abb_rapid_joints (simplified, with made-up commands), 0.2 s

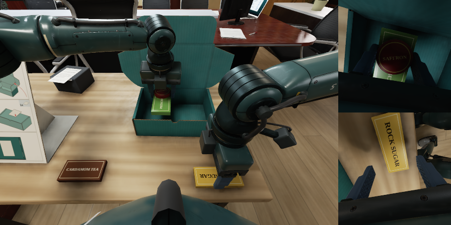R joints 112 37 -102 138 -76 78 6, 271 -107 68, -1 0 -100, -100 -2 1, 74. L joints 105 17 -99 90 89 -81 72, 514 22 96, 27 0 -96, -2 -100 -1, 57. Torso joints 264. Base. Head 0 44. Camera 112 0 396, 72 0 -69, 0 -100 0
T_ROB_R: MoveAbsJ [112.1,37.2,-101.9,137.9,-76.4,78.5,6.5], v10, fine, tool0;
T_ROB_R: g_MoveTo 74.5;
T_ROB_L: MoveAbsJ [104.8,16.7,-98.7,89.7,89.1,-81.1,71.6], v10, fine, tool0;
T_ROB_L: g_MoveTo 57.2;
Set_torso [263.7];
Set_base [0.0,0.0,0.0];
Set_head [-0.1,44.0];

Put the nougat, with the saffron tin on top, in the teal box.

T_ROB_R: MoveAbsJ [110.5,38.2,-103.6,138.9,-79.4,77.7,6.6], v80, fine, tool0;
T_ROB_L: MoveAbsJ [100.8,16.2,-100.7,89.8,85.1,-77.9,73.1], v200, fine, tool0;
T_ROB_L: g_MoveTo 47.3;
Set_base [-0.1,0.1,0.0];
Set_head [0.0,44.0];
